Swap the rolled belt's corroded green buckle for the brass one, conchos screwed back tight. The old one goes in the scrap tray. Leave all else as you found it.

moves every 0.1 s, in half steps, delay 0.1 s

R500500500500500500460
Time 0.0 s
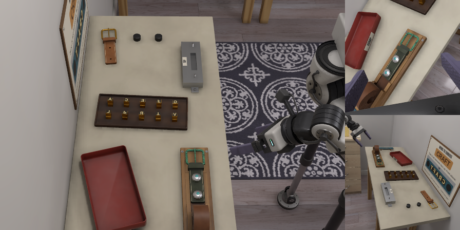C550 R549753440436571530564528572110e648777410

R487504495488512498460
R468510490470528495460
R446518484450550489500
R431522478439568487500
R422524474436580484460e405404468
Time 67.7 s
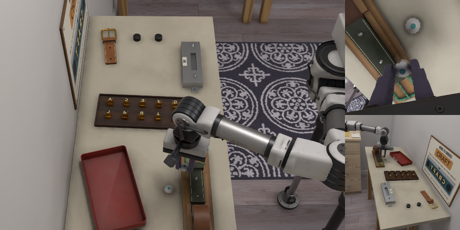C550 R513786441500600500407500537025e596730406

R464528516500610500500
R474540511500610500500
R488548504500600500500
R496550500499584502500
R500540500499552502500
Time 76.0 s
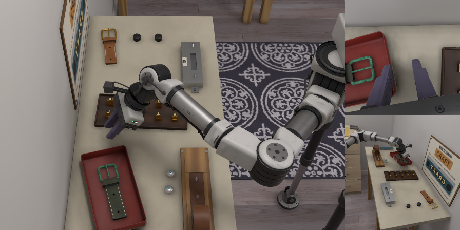C550 R460783471444582486477500597029e562746418

R490500631501504498500
R491500634501504498500
R491500634501506498500
R492500632501506498500
R492498632501504498500
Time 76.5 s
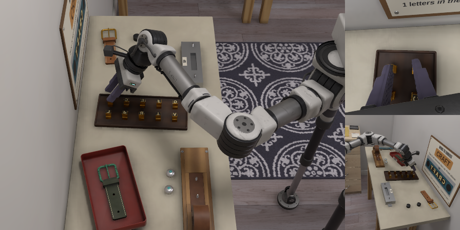C550 R458783505445582489480501598029e544743436

R492498632501504498500
R492498632501504498500
R492500632501504498500
R492500632501504498500
R492500632501504498500
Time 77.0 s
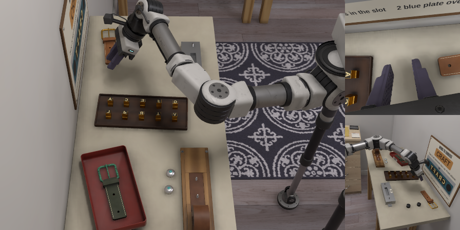C550 R456783538446584490484501599029e531741461

R492498632501506498500
R493500628
R493500613503504499500
R494500594
R496500567500504500500
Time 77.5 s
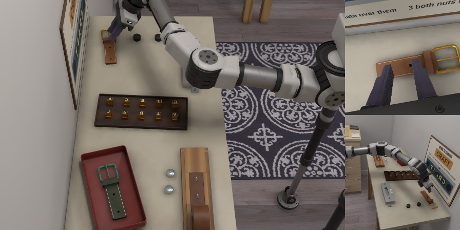C550 R454782569447585493487500599029e525741490

R498500544
R498500521
R497500507502500501500
hold
hold
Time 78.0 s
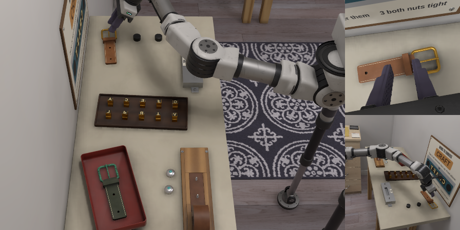C550 R454782578447585494488500599029e526742501

hold
R491520501
R482540502
R480558501
R485556501
R491546501
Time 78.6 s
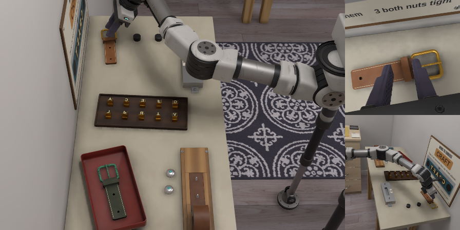C550 R451789578447585494488500599029e526745502

R496530500
R500516500
hold
hold
R500498500500500500471
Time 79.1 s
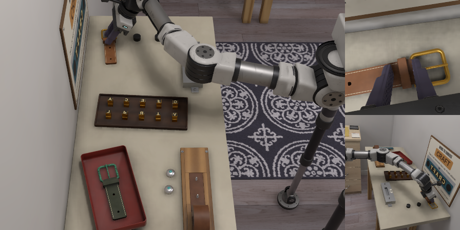C550 R450796578447585494488500599029e525749502

hold
hold
hold
hold
hold
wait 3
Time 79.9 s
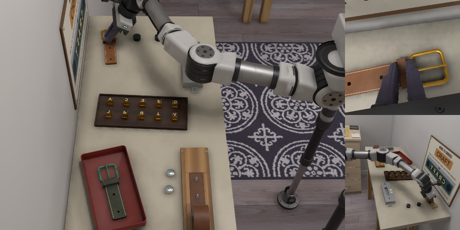C550 R450796578447585494488500599012e525749502

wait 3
R500476500
R504450495
R516422474500502500500
R531416448e500462434
R547436417500502500500
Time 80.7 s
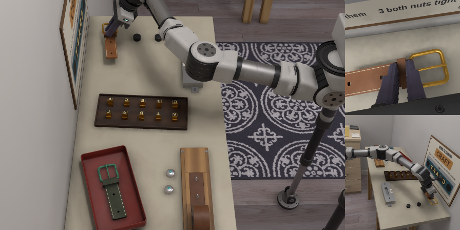C550 R452785575447584494489500599012e526744500

R560466399
R566490384498502499500
R569498383499502497500
R570500381501502498500
R571500382501502498500
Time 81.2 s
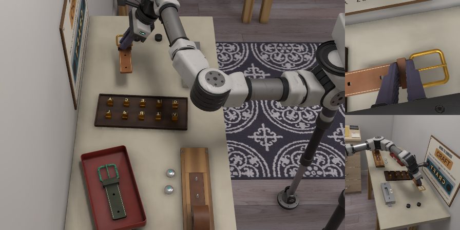C550 R467779548447584496491500600012e528739470

R571502382
R571502384498502499500
R569502383
R570500381e582516388
R570500381501502498500
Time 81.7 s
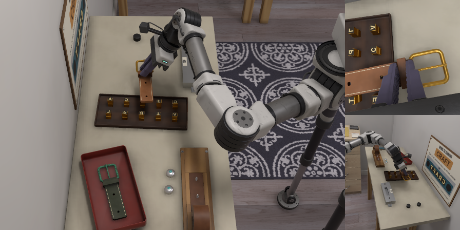C550 R485779519446584496493500600012e543740438

R571502382
R571502382498502499500
R571500382498502499500
R570500381
R570500381501502498500
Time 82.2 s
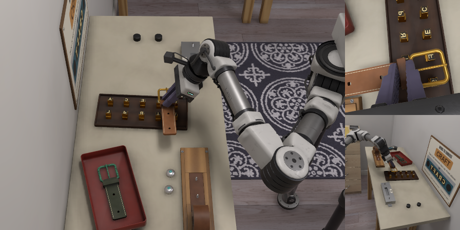C550 R502779489446584497495500600012e569745413

R571502382
R571502382500502500500
R571500384500502500500
R567502387500502500500
R560510401500502500500
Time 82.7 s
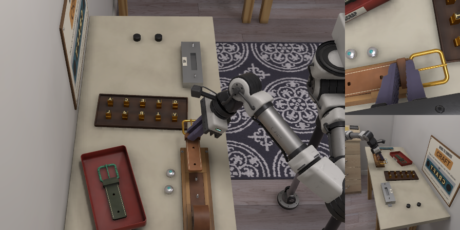C550 R519779460447584499497499600012e608756401

R548520420
R529528453498502499500
R512532479
R502522494
hold
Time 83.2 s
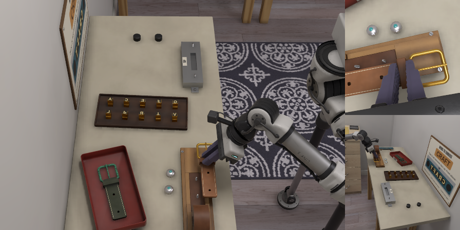C550 R528785446447584499498500600012e631767403

hold
R478500500
R459504501
R459510501
R474514501
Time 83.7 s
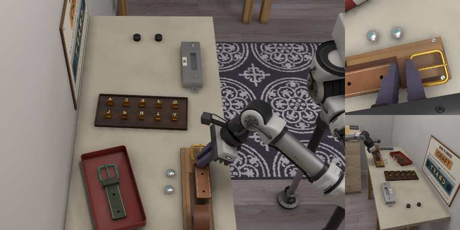C550 R522786446447585499498500600012e627767402

R487510499500500500500
hold
hold
hold
R503502499
R501506498
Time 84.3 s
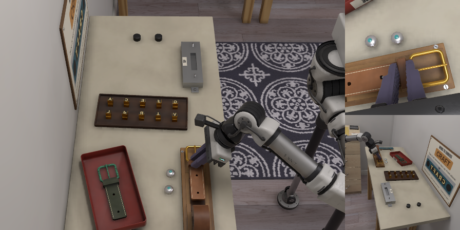C550 R520788446447585499498500600012e624767402

R500510500
R500512500
R502512501
R500512500
R500512500
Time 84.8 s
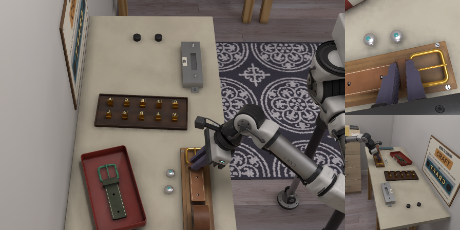C550 R520790446447585499498500600012e625769402

R500510500
hold
R500500500
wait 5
R500500500500500500516
hold
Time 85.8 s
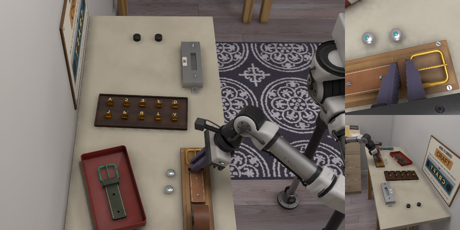C550 R520791446447585499498500600012e625770402

hold
hold
hold
hold
R498494499500500494508
R496478499501500481500
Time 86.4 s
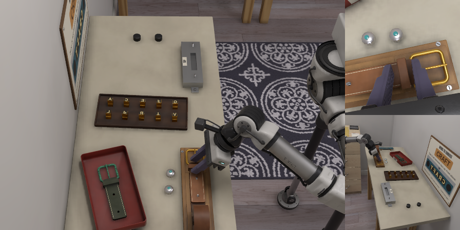C550 R520791446447585499498500600028e625770402

R482472497502500467500
R460482498502502456500
R443498497502502449500
R438504495501500447500
R446506496501500453500
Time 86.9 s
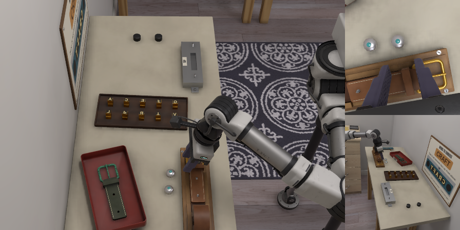C550 R513788445474596500499499600036e604755401

R462508498500500466500e420448525
R481508499501500481500e459456516
R493504497498500493500
hold
R500502500500500500500
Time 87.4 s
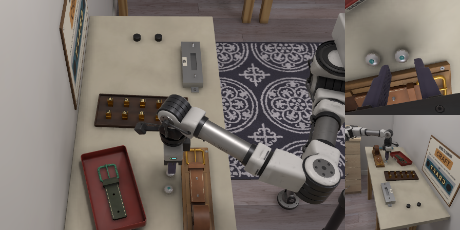C550 R505789444500600500498500600036e586744406

hold
R500500500
R500514500
R498530499
R498542499
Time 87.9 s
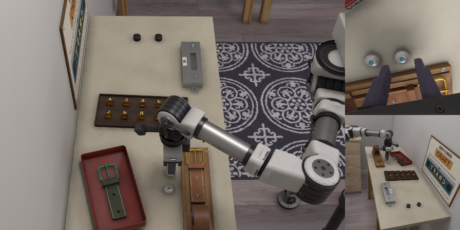C550 R505791444500600500498500600036e586744406

R500542500
R502534501
R500524500
R500514500
hold
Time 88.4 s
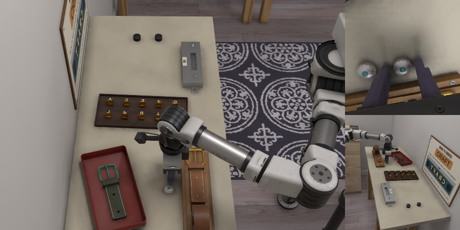C550 R505800444500600500499500600036e586748405

hold
R500498500500500500496
hold
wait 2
R500500500500500500496
hold
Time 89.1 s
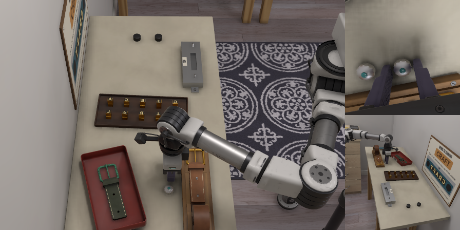C550 R505800444500600500499500600032e586749405

R500500500500500500496
hold
R500500500500500500496
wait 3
R500486500500466500500
R500472500500430500505
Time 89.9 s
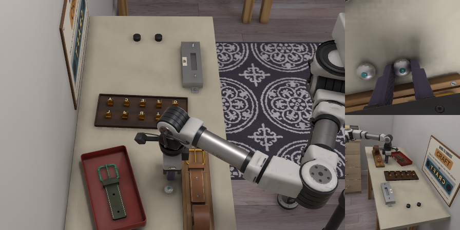C550 R505800444500600500499500600025e586749405

R505460498500404500500
R512458496500396500500
R522460493501390498500
R529466492501388498500e529472496
R536478490501388498500
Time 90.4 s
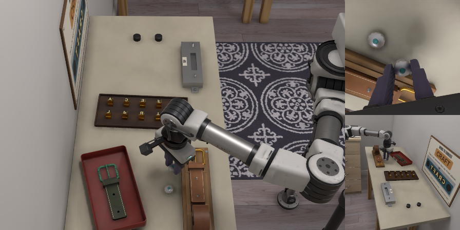C550 R507791444500600500429500570025e589741405

R541488488501390498500
R542494486499390497500
R542500486501392498500
R537502488500408500500
R527502491500430500500
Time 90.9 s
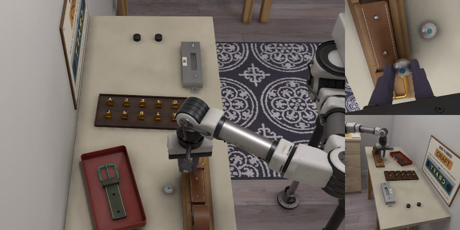C550 R517788441500600500402500481025e600734404

R515500495500462500500
R505500498501486498500
hold
hold
hold
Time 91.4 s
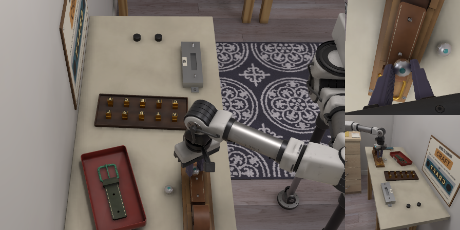C550 R521788439500600500413500451025e604731404

R501502496
R504506495
R505508493499498502500
R505508491
R505508491
R505508491
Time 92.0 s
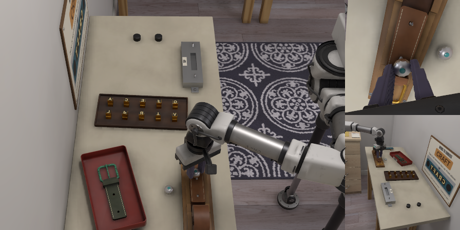C550 R521789438500600500413500450025e606732404

R504510495e503512497
R503510499
R500512500
R500512500
R500510500
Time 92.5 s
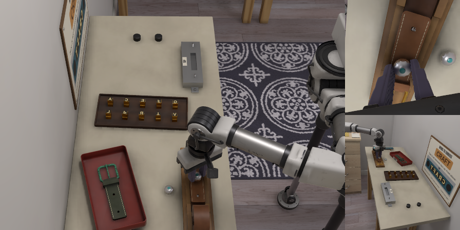C550 R522792437500600500413500450025e607734403

R500500500
hold
hold
hold
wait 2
R501502498501510498500
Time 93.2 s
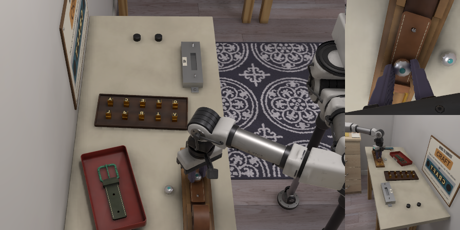C550 R522792437500600500413499450025e607734403

R501502498501526498500
R501502498500562500500
R501502498500598500500
R501502498500618500500
R501502498499622502500
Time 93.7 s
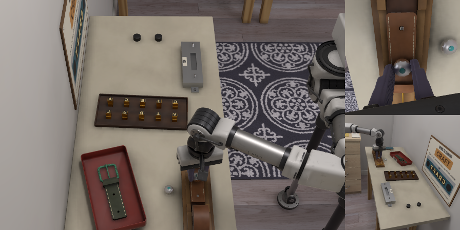C550 R522792437500600500401500487025e606737403

R500502500499624502500
R500502500499624502500e495532496
R500504500500622500500
R500504500500622500500
R500504500499624502500
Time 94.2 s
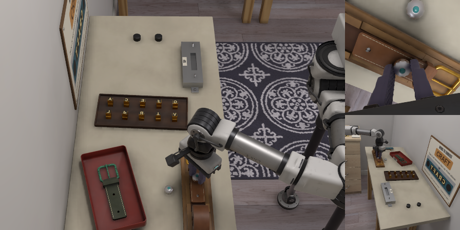C550 R522792437500600500433500574025e605744402

R500504500499624502500
R500504500500622500500
R500504500500622500500e497496501
R499504502500624500500e502488501
R499504502500624500500
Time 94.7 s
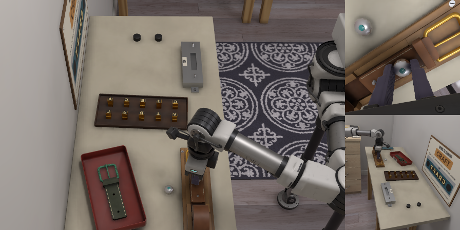C550 R522792436500600500543500590025e605747401

R499504502500624500500
R499504502500624500500
R499504502500624500500e502490501
R499504502500622500500
R500504500500622500500
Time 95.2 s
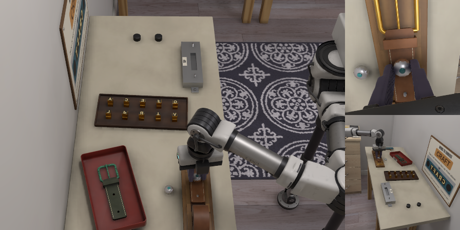C550 R522792436500600500599500516025e605747401

R502504501500624500500
R502504501500624500500e498512499
R501504503500622500500e504482501
R502504501500622500500
R502504501500616500510
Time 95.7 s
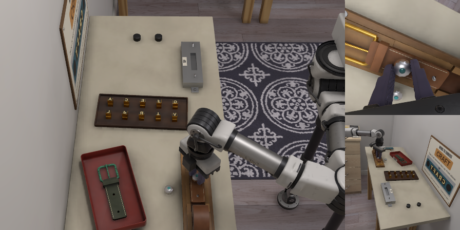C550 R522792437500600500552500415025e605747401

R502504501501576498507
R502504501501532498500
hold
hold
hold
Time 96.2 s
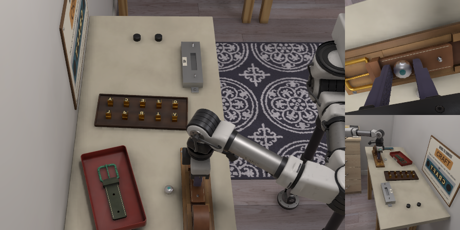C550 R522793437500600500499500400032e604748401

R500500500500450500500
R500498500500402500500
R500498500500376500500
R500498500500376500500
R500500500500376500500
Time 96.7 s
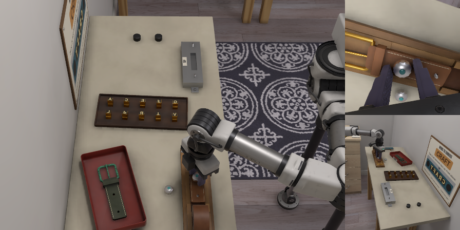C550 R522793437500600500560500420032e605745401

R500500500500376500500
R498500499500374500500
R498500499500374500500
R500498500502376501500
R500498500502376501500
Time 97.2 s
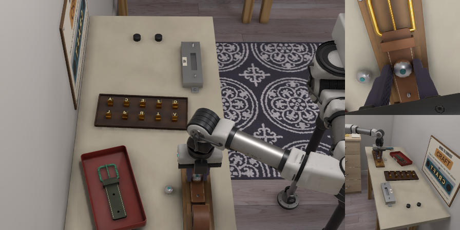C550 R522793437500600499599500516032e606738402

R500500500503376499500
R500500500501374498500
R500498500500374500500
R500498500500376500500
R500500500500376500500
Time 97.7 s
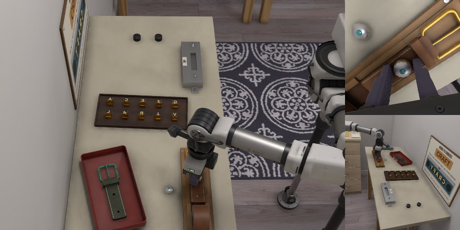C550 R522792437500600500531500595032e607730404

R500500500500374500500e501492503
R500500500500374500500
R500500500502376501500e501506498
R500498500500376500500e501504498
R500500500500376500500
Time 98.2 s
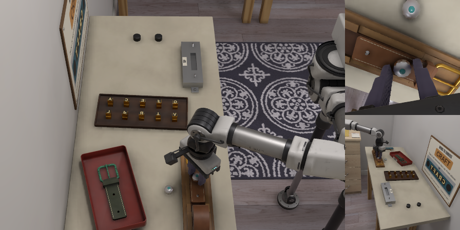C550 R522792437500600500430500572032e607726406

R500500500501374498500e498502499
R500500500501374498500e498500499
R499500502502376501500e501504498
R500500500500384500496e501504498
R500498500500424500500
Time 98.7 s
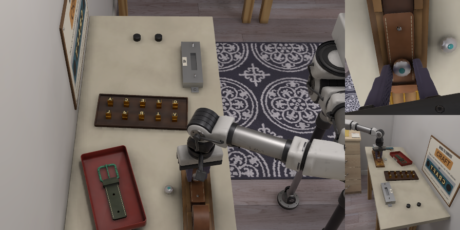C550 R522792437500600500404500472032e607726405

R500500500500468500500
R500500500
R500500500500500500496
R500500500500500500496
R500500500500500500496
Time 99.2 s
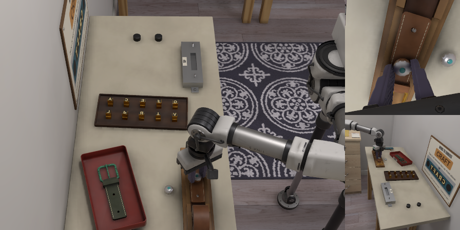C550 R522792437500600500413500450025e607727405

hold
R500500500500508500496
R500500500500548500500
R500500500500594500500
R500500500500620500500e495540490
R500502500500624500500
R500502500500624500500
